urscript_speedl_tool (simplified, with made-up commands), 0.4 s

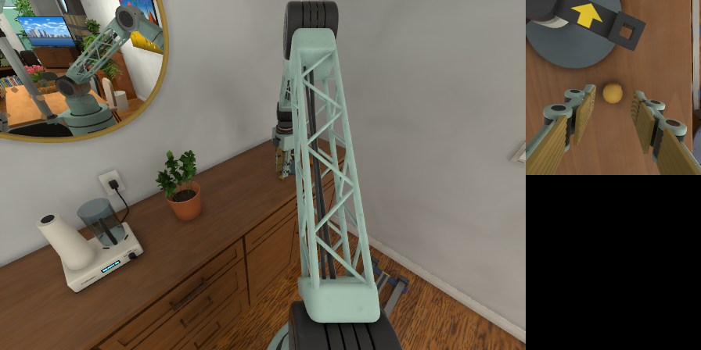R 107 712 974, 0 100 0, 49 0 -87, 50. Camera 778, 0 61 79, 100 0 0

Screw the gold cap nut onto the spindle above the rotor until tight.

speedl(in_tool([0.000, -0.001, 0.067, -0.01, 0.02, 0.00]), a=5)
rq_move(182)
